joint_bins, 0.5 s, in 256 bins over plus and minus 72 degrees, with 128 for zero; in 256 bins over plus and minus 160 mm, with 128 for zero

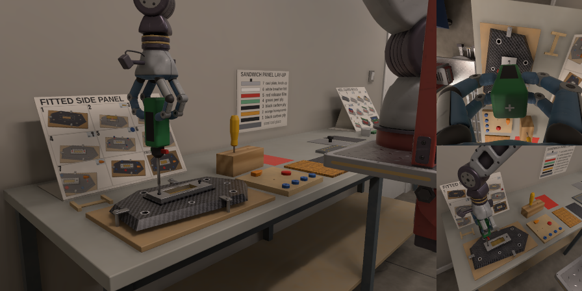R joints -43 33 101 1 45 35, 610 384 224, 0 2 -100, 99 13 0, 36, tips 18 -26 130, 18 26 130, -18 26 130, -18 -25 129. Torso joints 544. Camera -37 820 311, 71 -68 -18, -69 -72 0

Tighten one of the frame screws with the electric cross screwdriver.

128 128 128 128 128 128 43 128 128 128 128 128 128 128 128 128 128 128 128 128
